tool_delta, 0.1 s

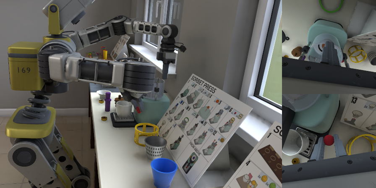R 21 390 1041, 35 86 37, 72 0 -69, 24. L 133 274 1171, 0 100 0, 21 0 -98, 0. Base. Camera 497, 2 30 95, 100 -8 0

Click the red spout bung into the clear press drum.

R509469460491499515490 L500500500500500500501 B500500500
